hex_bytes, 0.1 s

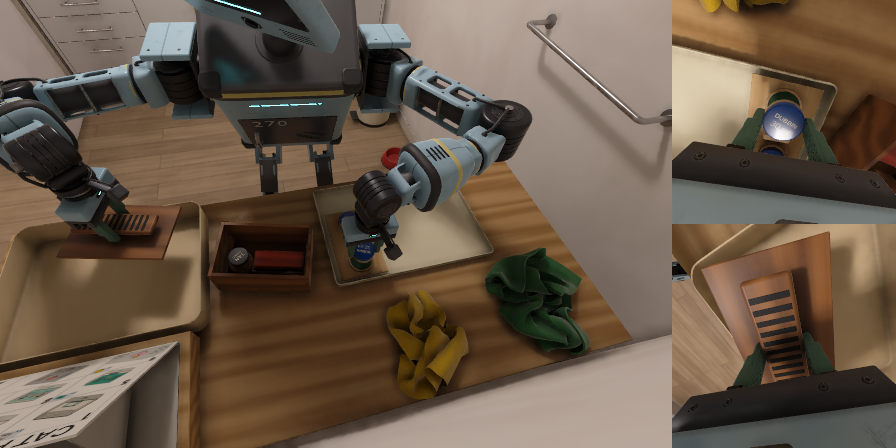R -449 578 357, 1 100 -2, 0 -2 -100, 50. L 92 646 345, 0 100 0, -97 0 -23, 53. Base. Camera 1519, 3 84 54, 100 -4 0

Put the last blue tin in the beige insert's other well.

800800800800800800A3680380688180080080095F800800800
